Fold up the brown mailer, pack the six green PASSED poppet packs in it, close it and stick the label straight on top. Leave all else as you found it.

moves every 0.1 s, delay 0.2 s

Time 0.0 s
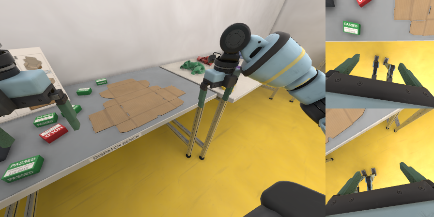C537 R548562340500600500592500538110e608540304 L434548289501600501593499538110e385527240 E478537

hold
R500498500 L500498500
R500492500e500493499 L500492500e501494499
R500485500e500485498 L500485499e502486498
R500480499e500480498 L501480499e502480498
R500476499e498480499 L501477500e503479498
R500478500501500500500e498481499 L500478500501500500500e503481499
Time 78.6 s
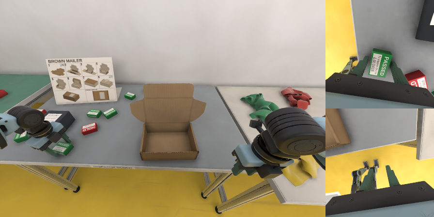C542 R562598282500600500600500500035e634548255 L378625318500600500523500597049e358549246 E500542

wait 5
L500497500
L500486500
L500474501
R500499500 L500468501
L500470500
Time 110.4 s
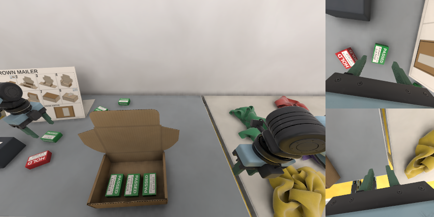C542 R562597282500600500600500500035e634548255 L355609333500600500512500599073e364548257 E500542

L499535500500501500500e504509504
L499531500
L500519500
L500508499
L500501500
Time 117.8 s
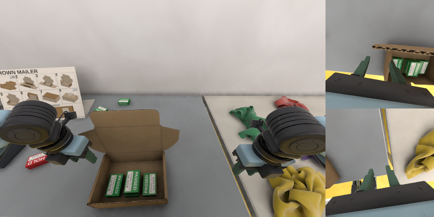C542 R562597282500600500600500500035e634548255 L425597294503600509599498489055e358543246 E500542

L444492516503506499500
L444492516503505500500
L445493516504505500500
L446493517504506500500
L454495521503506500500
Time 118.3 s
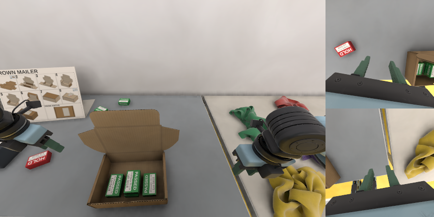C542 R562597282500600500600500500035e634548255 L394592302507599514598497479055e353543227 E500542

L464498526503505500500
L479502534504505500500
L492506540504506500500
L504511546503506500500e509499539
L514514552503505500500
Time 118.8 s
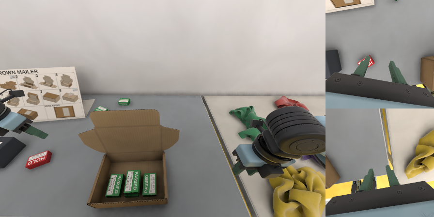C542 R562597282500600500600500500035e634548255 L377592318510598520595497468055e354543232 E500542

L520514556504505500500
L522515556504505500500
L523515555504505500500
L523515555504506499500
L522515556504506499500e537507549
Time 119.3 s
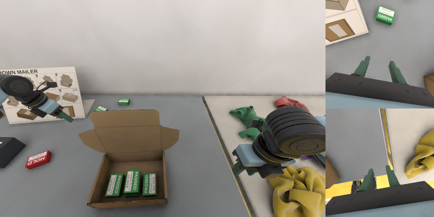C542 R562597282500600500600500500035e634548255 L386600347513596524591498459055e365546258 E500542

L522515556504505500500e543506548
L520512546504504500500
L515510534503503500500
L512506528502503500500
L512506527502503500500
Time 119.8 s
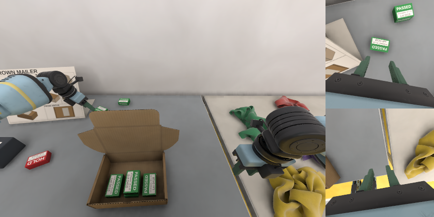C542 R562597282500600500600500500035e634548255 L395607373517595528587499451055e385550280 E500542

L510506520
hold
hold
hold
L501502501500499500540
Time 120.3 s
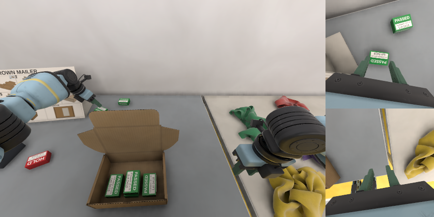C542 R562597282500600500600500501035e634548255 L398609381518594529586500449055e398551288 E500542

L502512503500495500500
L504521504500492500500
L503522503500494500500
L501520502
L500520501
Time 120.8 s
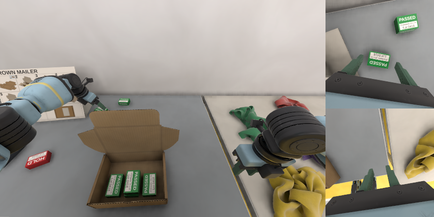C542 R562597282500600500600500500035e634548255 L399616382515594530590499456095e401555289 E500542

L501520500
L500513500
hold
hold
hold
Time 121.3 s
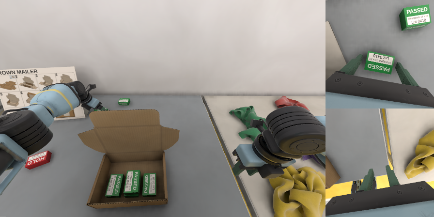C542 R562597282500600500600500500035e634548255 L399624382516594530590499456095e407559291 E500542

L500500500500500501463
hold
hold
hold
hold
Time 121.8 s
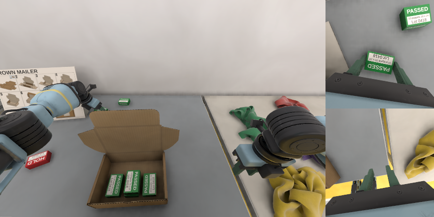C542 R562597282500600500600500500035e634548255 L399624382515594530590500456070e406559291 E500542

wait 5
L500493500
L500480500
L499470500
L500467500
L500475500
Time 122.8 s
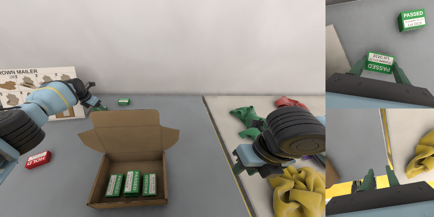C542 R562597282500600500600500500035e634548255 L399616382514594530590500456070e402555289 E500542

L500488500
hold
hold
L501490495503501500500e478492490
L502481489504503501500
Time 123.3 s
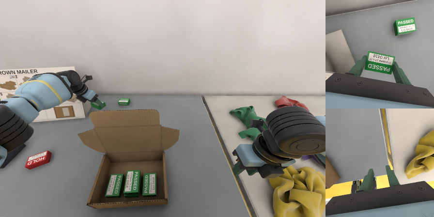C542 R562597282500600500600500500035e634548255 L399610382515594530590500456070e399552289 E500542

L501478485504503501500
L503479485504503501500
L504474484506504502500
L504465479507506503500
L504457474509507504500
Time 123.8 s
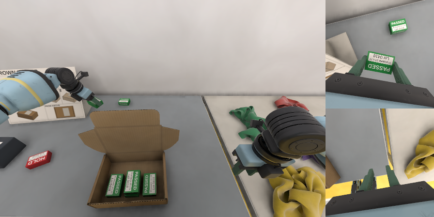C542 R562597282500600500600500500035e634548255 L401597374513591539586509451070e381547277 E500542

L505452470510507504500e470482468
L506449469510508504500e473482466
L507448469510509504500e478485469
L506449469510508504500e481488470
L505450468510508504500
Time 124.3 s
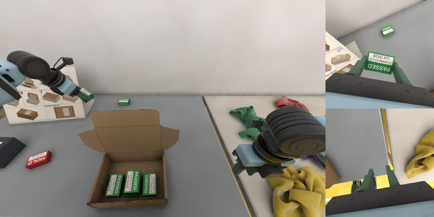C542 R562597282500600500600500500035e634548255 L404572359512584553578525443070e366538260 E500542

L505454468510508504500
L504466466509508504500
L503480464505508503500
L500497460497509501500
L498513456490509500500
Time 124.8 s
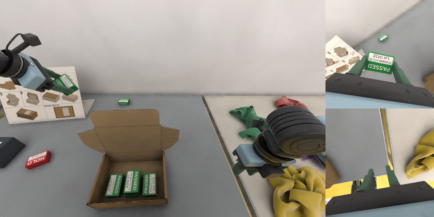C542 R562597282500600500600500500035e634548255 L406552338516575564566540436070e358535243 E500542

L497528453486508499500
L496537452485508499500
L495541451485508499500
L495541451485508498500
L497540452485508498500
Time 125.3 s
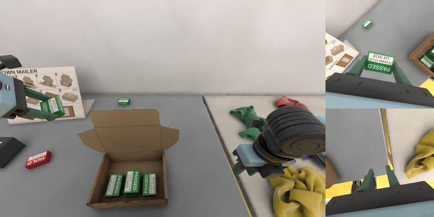C542 R562597282500600500600500500035e634548255 L404567314524587543556523421070e353540227 E500542

L500538454486508499500
L509533460488508499500
L520527467489509499500
L533521476493509500500
L543516484498508500500
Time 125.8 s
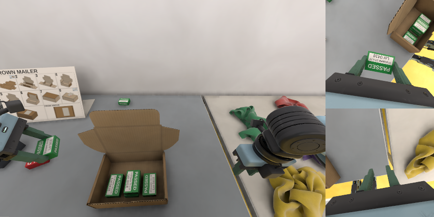C542 R562597282500600500600500500035e634548255 L408586291531594517543502410070e352542216 E500542

L551511490500508500500
L557508493500508500500e506497547
L560507495500508499500e513495555
L560506496500508499500
L560508495500508499500
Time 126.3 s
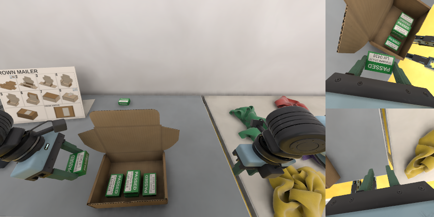C542 R562597282500600500600500500035e634548255 L436593286532594510528500404070e355542237 E500542

L560507495500508500500
L560507495500508500500e539500563
L559508495500508499500e547501558
L553512496500508499500e546506548
L545518496500508500500e543511538
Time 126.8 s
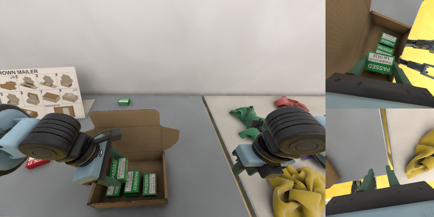C542 R562597282500600500600500500035e634548255 L470598283534594504513500401070e375543271 E500542

L535523498500505500500e535515527
L526527499500502499500e526518517
L513530499
L503530500
L499519501501500500500
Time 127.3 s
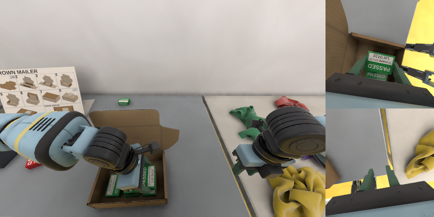C542 R562597282500600500600500500035e634548255 L487611281534594501505499400070e392551285 E500542

L499506500
hold
hold
L500494500499500500514
L501487500499500500507
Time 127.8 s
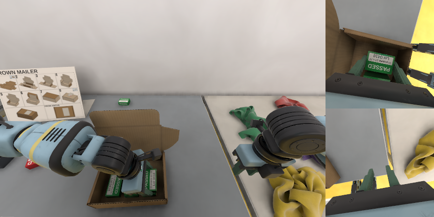C542 R562597282500600500600500500035e634548255 L487616281534594502505501400070e392554284 E500542

L504477500
L509469500501499499500
L516461501502494497500e511477508
L521455501503488495500
L523452503505485494500
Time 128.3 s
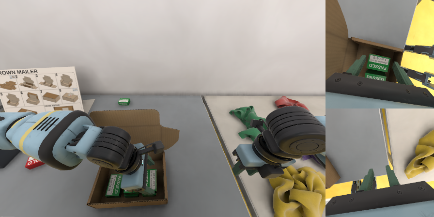C542 R562597282500600500600500500035e634548255 L491602282536593504509501400077e395546287 E500542

L521453505506483493500
L514453509506482492500
L504454513507482492500e501474498
L491454518507482492500e489472490
L480453522508482492500
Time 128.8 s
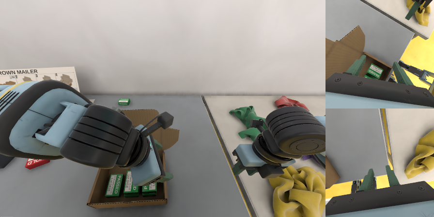C542 R562597282500600500600500500035e634548255 L499576285543586527541509409077e401533289 E500542

L472454524508482492500
L469455525508482492500
L468454526509482492500
L467455526509482492500
L466461525508483492500
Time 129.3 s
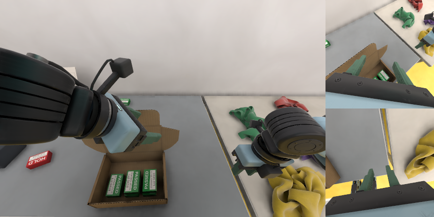C542 R562598282500600500600500500035e634548255 L485551299541573555571512430077e387523279 E500542

L465470525507483492500e477496477
L462484524501482495500
L460498521494482498500
L459514520488482500500
L457528519484482501500
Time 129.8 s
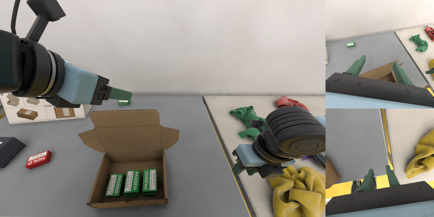C542 R562597282500600500600500500035e634548255 L464537311527566570591506459077e375522268 E500542

L456535518482482501500
L455538518482482501500e489513491
L455539517482482502500
L459536515484483502500
L475522509490489501500
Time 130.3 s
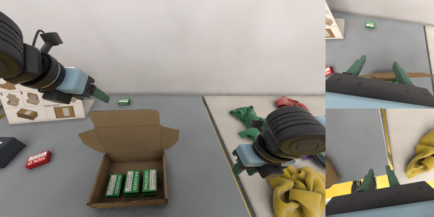C542 R562597282500600500600500500035e634548255 L440556321505586550600500491077e369529263 E500542

L492507503
hold
hold
hold
hold
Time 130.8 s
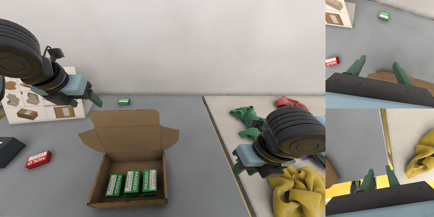C542 R562597282500600500600500500035e634548255 L433561324500591542600500501077e369531263 E500542

B502502500
B509508500
B518517499
L497502503 B525524499
B530528499
B532529499
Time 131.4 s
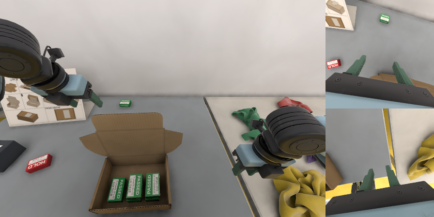C542 R562597282500600500600500501035e634548255 L433561324499590543600500501077e369531263 E500542

B530527499
B524522499
B516515499
hold
hold
